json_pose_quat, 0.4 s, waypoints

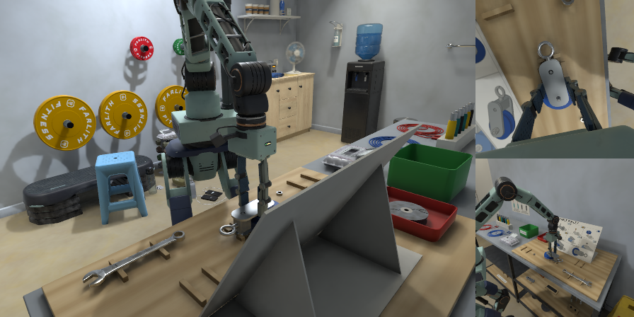R 571 -14 78, 0 0 -100, -91 -41 0, 49. Base. Camera 1168 -242 424, -89 29 -35, 32 95 -4
{"arm": {"position": [0.571, -0.014, 0.078], "rotation": [0.001, 0.838, -0.545, 0.002], "gripper": 0.049}, "base": [0.000, 0.000, 0.000]}

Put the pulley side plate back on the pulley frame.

{"arm": {"position": [0.571, -0.014, 0.077], "rotation": [0.000, 0.838, -0.545, 0.002], "gripper": 0.066}}
